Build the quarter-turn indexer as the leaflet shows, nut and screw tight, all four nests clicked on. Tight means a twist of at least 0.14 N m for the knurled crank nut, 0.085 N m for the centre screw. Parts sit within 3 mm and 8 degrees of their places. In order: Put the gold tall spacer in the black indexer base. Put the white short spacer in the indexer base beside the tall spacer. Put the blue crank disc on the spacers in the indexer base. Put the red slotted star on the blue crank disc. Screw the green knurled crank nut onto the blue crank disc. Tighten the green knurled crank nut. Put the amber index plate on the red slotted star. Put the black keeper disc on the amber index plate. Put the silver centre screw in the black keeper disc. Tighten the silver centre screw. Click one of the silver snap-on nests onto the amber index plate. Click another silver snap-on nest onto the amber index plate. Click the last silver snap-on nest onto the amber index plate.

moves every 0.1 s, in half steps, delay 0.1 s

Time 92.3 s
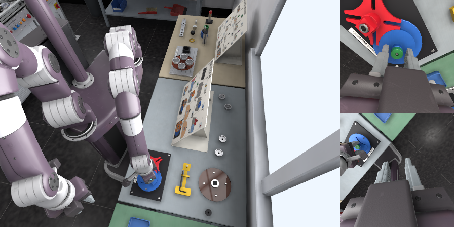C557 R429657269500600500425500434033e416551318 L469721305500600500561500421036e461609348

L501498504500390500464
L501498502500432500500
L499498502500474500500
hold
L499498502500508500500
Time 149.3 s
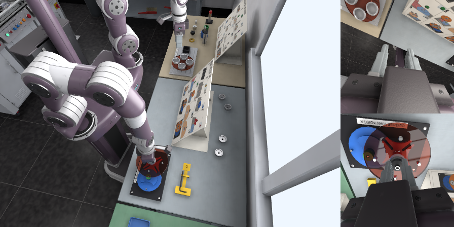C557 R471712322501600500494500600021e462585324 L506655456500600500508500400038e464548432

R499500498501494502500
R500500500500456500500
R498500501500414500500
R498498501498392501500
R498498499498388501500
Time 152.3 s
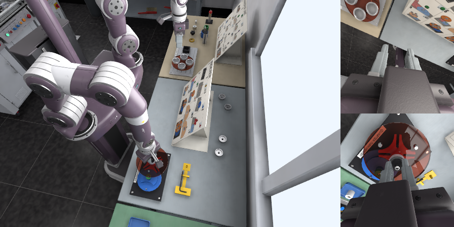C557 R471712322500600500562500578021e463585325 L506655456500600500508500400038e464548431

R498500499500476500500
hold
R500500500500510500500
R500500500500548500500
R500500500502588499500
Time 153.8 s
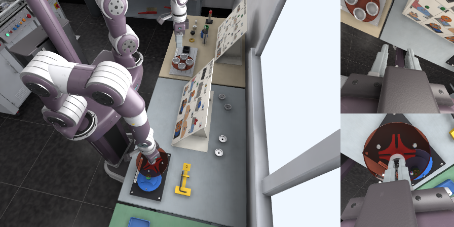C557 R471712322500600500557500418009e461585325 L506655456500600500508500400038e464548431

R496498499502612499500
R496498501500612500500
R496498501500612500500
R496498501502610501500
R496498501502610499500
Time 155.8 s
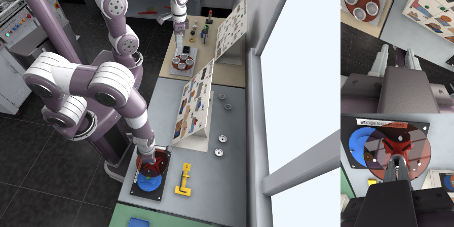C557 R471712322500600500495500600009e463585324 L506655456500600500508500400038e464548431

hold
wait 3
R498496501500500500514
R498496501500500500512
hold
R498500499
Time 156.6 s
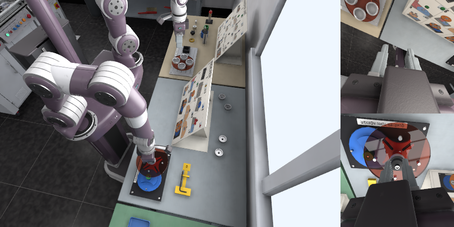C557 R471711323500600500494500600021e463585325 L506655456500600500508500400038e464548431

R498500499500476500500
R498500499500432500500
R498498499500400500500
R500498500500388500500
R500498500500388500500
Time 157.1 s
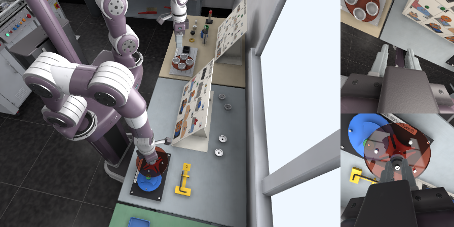C557 R471711322500600500445500584021e463585324 L506655456500600500508500400038e464548431

R498500501500388500500
R498500499500390500500
R499500498500388500500
R500498500500388500500
R498498501500390500500
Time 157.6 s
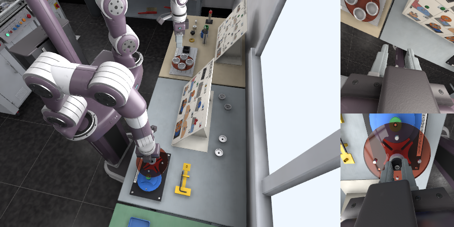C557 R471712322500600500400500496021e463585324 L506655456500600500508500400038e464548431

R498498501498388501500
R498500499498388501500
R498500501500388500500
R498500501500388500500
R499498498500390500500
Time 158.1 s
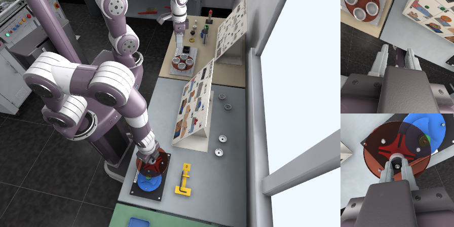C557 R471712323500600500452500412021e463585325 L506655456499600500508500400038e464548431

R498498499498390501500
R498500499498388501500
R498500501498388501500e526498497 Le500502500
R498500501498388501500e530498496 Le500504500
R498500501498388501500
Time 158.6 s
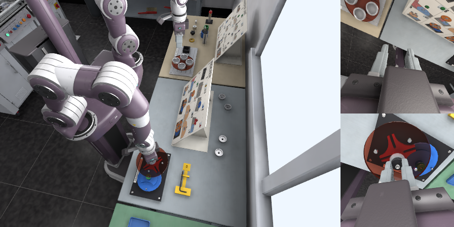C557 R471711322500600500550500413021e465584324 L506655456499600500508500400038e464548431

R498500499500388500500
R498500499500388500500
R500498500498390499500e504500501 Le500502500
R500498500498388499500
R498498501498386501500
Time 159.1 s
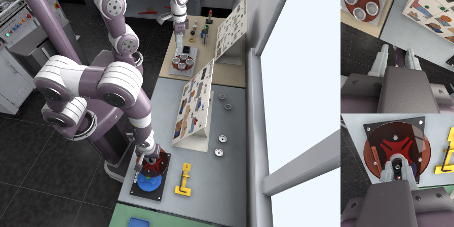C557 R471711322500600500600500497021e468584324 L506655456499600500508500400038e464549431

R498500499500388500500
R498500499500388500500
R498498499500388500500
R498498501498412501480
R498498501500456500500
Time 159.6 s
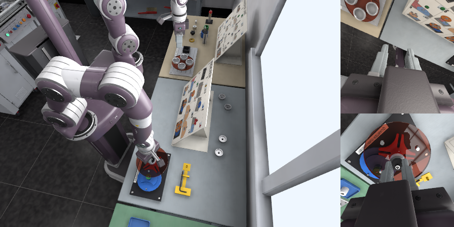C557 R471711322500600500555500583021e469584323 L506655456500600500508500400038e464549431

R498500501500488500500
hold
R498500501500526500500
R498500501500570500500
R498500501502600499500e502500499
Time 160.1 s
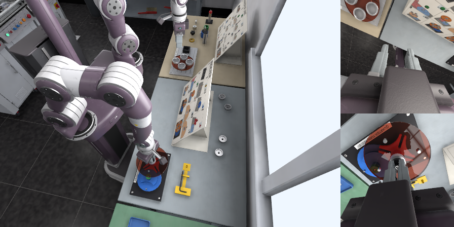C557 R471711322500600500557500582009e468584323 L506655456500600500508500400038e464549431

R498500501501610498500
R498500501500614500500
R498500499500614500500
R498500499502612499500e498500499 Le500502500
R498500499502612499500
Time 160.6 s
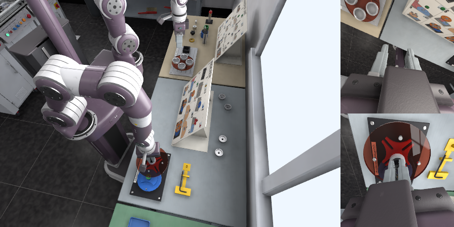C557 R471712322500600499600500496009e468584324 L506655456499600500508500400038e464548431

R498500499502614499500
R498500499502614499500e498500501 Le500502500
R498500499502612499500
R496498499500612500500
R496498501500612500500e508500500 Le500502500
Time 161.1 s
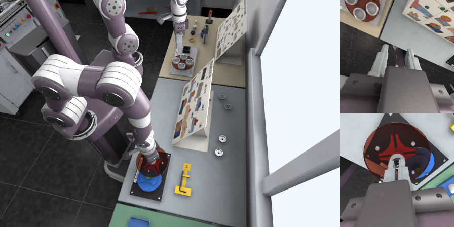C557 R471712322500600500548500412009e467584324 L506655456499600500508500400038e464549431

R496498501502612499500
R496498501502614499500
R496498501502612499500e499500498 Le500502500
R496498501502612499500
R496498501502612499500e501500498 Le500502500
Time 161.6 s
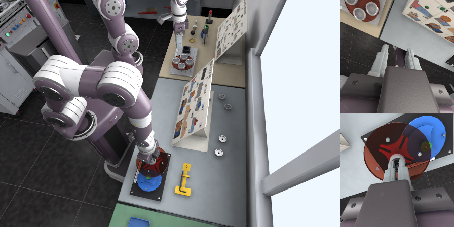C557 R471712322500600499450500413009e468584324 L506655456500600500508500400038e463549431

R496498501502612499500
R496498501502614499500
R496498501502612499500
R496498501502612499500
R497498503502612499500
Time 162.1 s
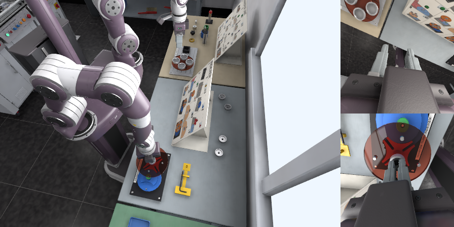C557 R471712322500600500400500498009e466584324 L506655456499600500508500400038e463549431

R499498502502614499500
R499498502502612499500
R498498501502612499500
R498498501502612499500
R498498501500612500500
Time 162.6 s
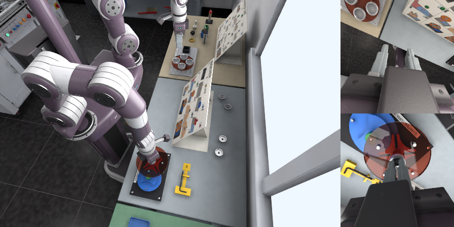C557 R471712322500600501447499585009e462585324 L506655456499600500508500400038e463549431

R498498501500586500500
R498498501500544500500
Re497500503 Le505494503
Re498500501
Re498500501
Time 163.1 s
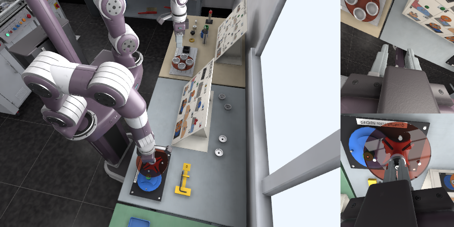C557 R471712322500600500495500600009e462585324 L506655456499600500508500400038e464548431

Re498500501
Re498500501
Re498500501
Re498500501
Re498500501
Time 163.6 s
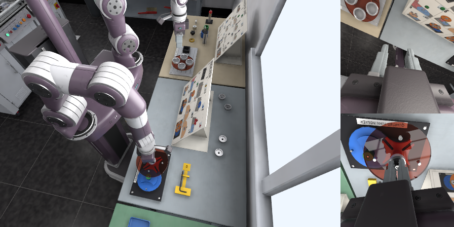C557 R471712322500600500495500600009e462585324 L506655456500600500508500400038e464548431

Re498500501
Re498500501
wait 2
R498498501500500500515
R498498501500500500512
hold
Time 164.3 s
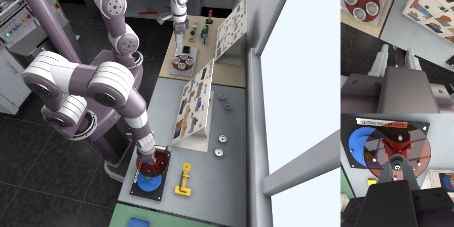C557 R471712322500600500495500600022e462585324 L506655456500600500508500400038e464548431

hold
R500500500500476500500
R500500500500432500500
R498498501500400500500
R498498499500390500500
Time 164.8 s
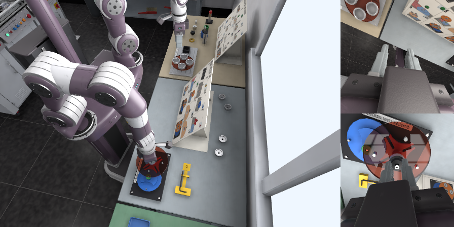C557 R471712323500600500464500593021e463585325 L506655456500600500508500400038e464548431

R498498499499388498500
R500498500499388498500
R498498501500388500500
R498498501498388501500
R498500499498390501500e488502503 Le500498500
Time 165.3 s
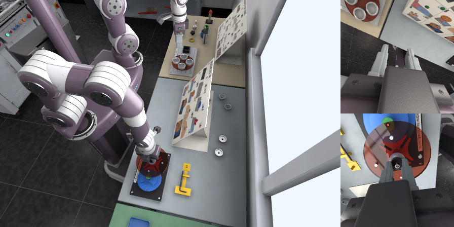C557 R471712323500600500401500517021e460585325 L506655456500600500508500400038e464548431

R500498500500388500500e487502504
R498498499500388500500
R498498499500388500500e492502502 Le498500499
R498500499498388501500
R500498500498388501500e502498501
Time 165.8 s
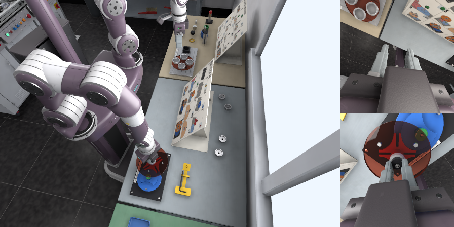C557 R471711322500600500434500424021e457586325 L506655456500600500508500400038e464548431

R498498501498388501500e504500501
R500498500500388500500e504502499
R498500499500388500500
R499498498498388501500
R498500499498386501500
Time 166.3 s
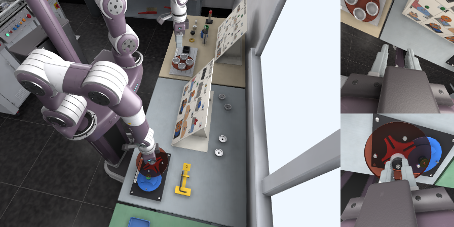C557 R471711322500600500530500405021e458585325 L506655456500600500508500400038e464548432

R498498501500386500500
R500498500500390500500
R500498500500390500500
R498498499498388501500
R498498499498388499500
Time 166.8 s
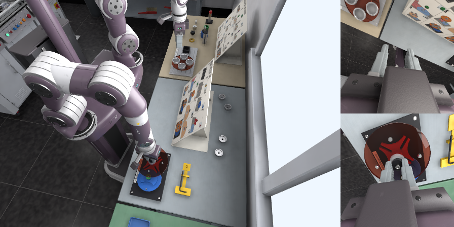C557 R471711323500600500597500478021e463584325 L506655456500600500508500400038e464548432

R498500501499390498500
R498500501500390500500
R498498499498388501500
R499498498498388501500
R500498500500414500479
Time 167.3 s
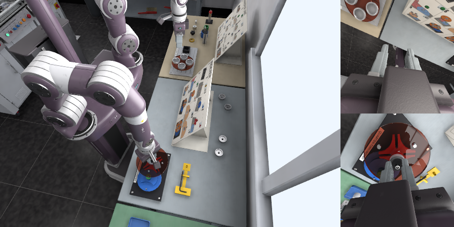C557 R471711322500600500569500572021e462585325 L506655456499600500508500400038e464548432

R498500501500458500500
R501498502501490498500
hold
R501498502502526499500
R501498502502570499500
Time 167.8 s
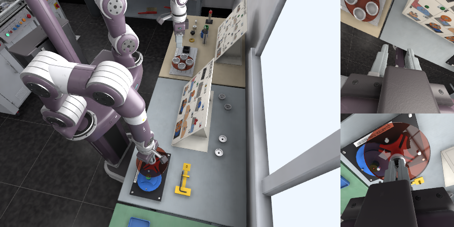C557 R471711322500600500546500589008e462584325 L506655456500600500508500400038e464548432

R501500502500602500500
R500500500500616500500
R500500500502618499500
R500500500502616499500
R500500500502614499500
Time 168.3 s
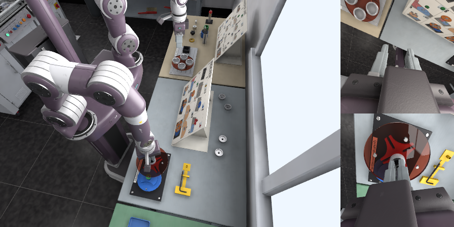C557 R471711322500600500599500516008e462585325 L506655456500600500508500400038e464548432

R498500499500612500500
R498500499500612500500
R498498499502612499500
R496498499502612499500e494500500 Le500498500
R496498499502612499500e480502503 Le500496500
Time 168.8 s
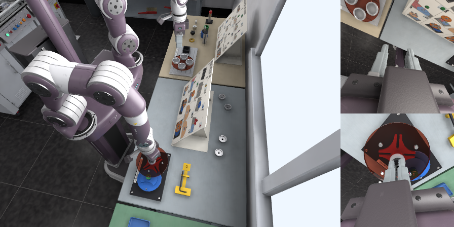C557 R472711322500600500556500417008e462584325 L506655456500600500508500400038e464548432

R496498501500612500500e478502504
R496498501502610499500e487504504 Le500500500
R496498501502610501500e490500503
R494498502501612502500e494500502
R494498502501612502500
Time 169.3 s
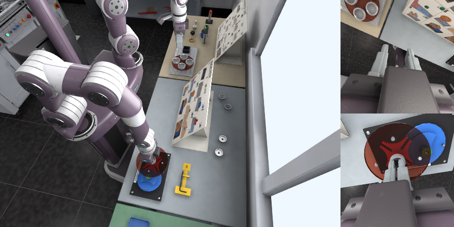C557 R472711322500600500468500405008e458585325 L506655455499600500508500400038e464548432

R495498504502612499500e496500501 Le500498500
R497498503502612499500e500498500
R497498503502612499500e500500500
R499500502502612499500e504500499
R498500501500612500500e508498498 Le497504497
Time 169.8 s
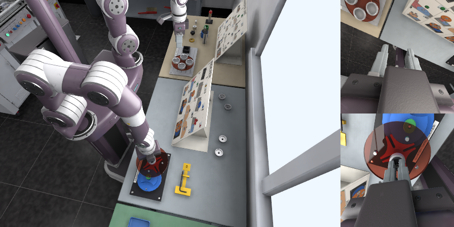C557 R471711323500600500402500479009e458585325 L506655456500600500508500400038e464548432

R498500499500612500500
R498500499502612499500
R498500499502612499500
R496500499500614500500
R496500499500612500500
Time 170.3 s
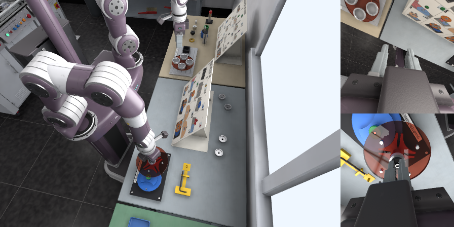C557 R472711322500600501431499573009e461585325 L506655456500600500508500400038e464548431

R496500501500610500500
R496500501500588500500
R496500501500544500500
hold
hold
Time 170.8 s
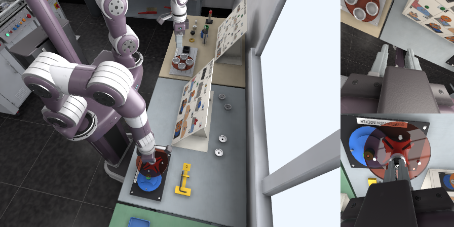C557 R471711322500600500495500600008e462585325 L506655456500600500508500400038e464548431

R498500501500498500515
R498498501
hold
hold
hold
hold
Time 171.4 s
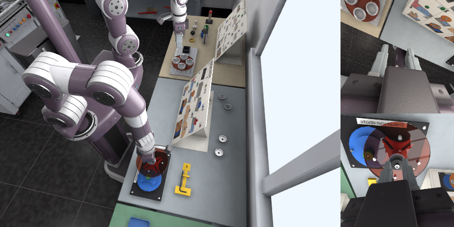C557 R471711322500600500495500600023e462584325 L506655456500600500508500400038e464548431

hold
R498498501500460500500
R498498501500420500500
R498500501500402500500
R499500498500404500500
R499498498500404500500
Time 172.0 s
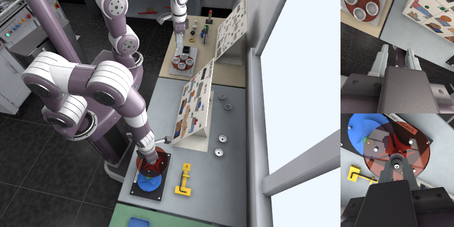C557 R471711323500600500443500582023e462584325 L506655456500600500508500400038e464548431

R498498501500402500500e488500503 Le500498500
R498498501500402500500
R498498501498410501477
R498500499499444498500e488502503 Le500498500
R498500499500480500500
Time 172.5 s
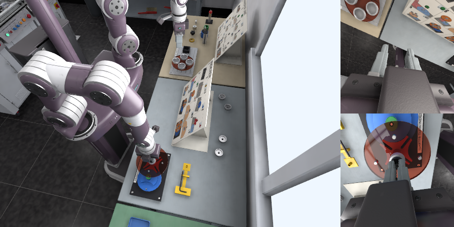C557 R471711323500600500400500510008e459585325 L506655456500600500508500400038e464548432

hold
R498500499500506500500
R498500499500532500500
R498500499500562500500
R498500501502576499500
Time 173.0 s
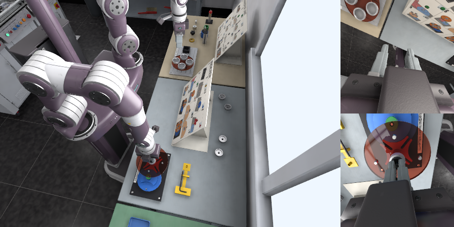C557 R471711322500600500404500530008e460585325 L506655456500600500508500400038e464548432

R498500501500580500500
R498500499500580500500
R496500499500578500500
R496500499502580499500
R496500499500580500500
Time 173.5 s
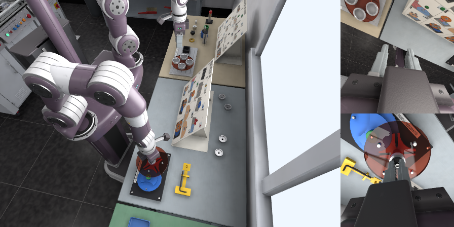C557 R472711322500600500442500581009e462584325 L506655456499600500508500400038e464548432

R496500501500578500500
R498500501500572500500
R498500501502546499500
R496500501500518500500
hold
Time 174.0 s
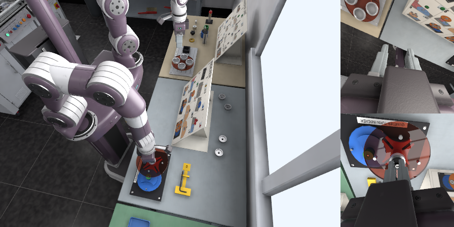C557 R471711322500600501494499600008e462584324 L506655456500600500508500400038e464548432

hold
R498500501500500500515
hold
hold
R498498501
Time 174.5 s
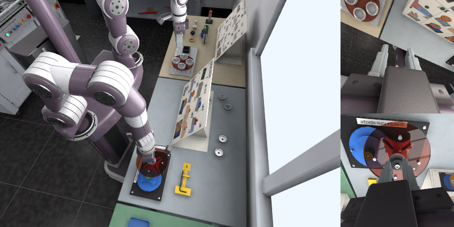C557 R471711323500600500495500600023e462584325 L506655456500600500508500400038e464548432

hold
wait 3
R487458485500482500500 L540482487500480500507
R475420470500464500500 L582464473500460500514
R462414452500444500500 L601458466500450500500
R452430439501428502500 L602464463499448498507
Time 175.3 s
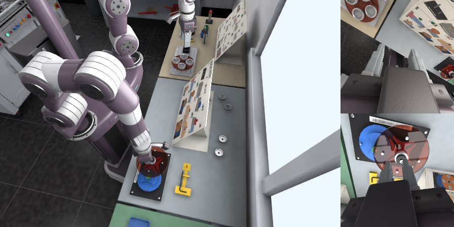C557 R468700319501600500478500598023e459576322 L517650453499600500526500403052e468548431

R446438432499418502500 L605480460498440499500
R442442431499418502500 L606496456498434499507
R442444433498418501500 L604516455499430498500
R441444435498418501500e414460490 L597530454499426498500e545520496
R438442434499418502500e448480500 L593542454499424498500e582552490
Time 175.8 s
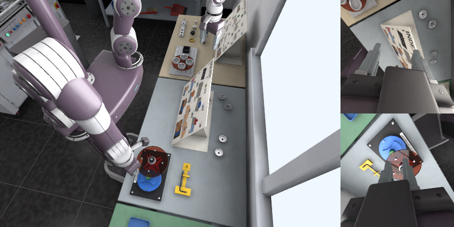C557 R455684301501600501419500559023e444559312 L544649442499600500575501433066e485554430

R440440432497418503500e424466509 L591552454498424499500e550534492
R443438429497418503500e458484512 L589562455499428498500e581568484
R442438431497418503500e441476518 L581568457500438500500e545546490
R442438431499416502500e466486513 L570580462499456498500e569582485
R442436431499418502500e459484518 L558592469499474498500e535554492
